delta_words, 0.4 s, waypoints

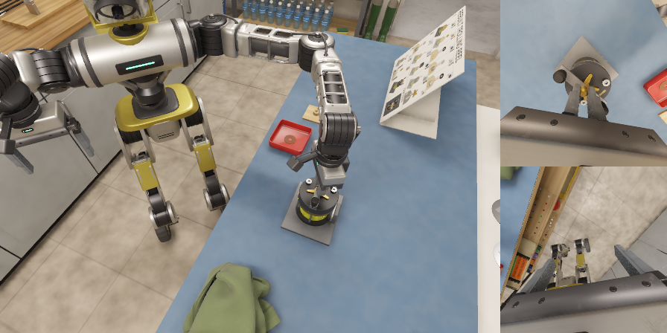R -408 484 397, 0 100 0, -93 0 -36, 110. L 163 641 420, 0 100 0, -10 0 100, 15. Base. Camera 793, -2 79 61, 100 2 0

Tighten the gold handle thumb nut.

R right 0 L right 0 cw 52 close 6 B500500500
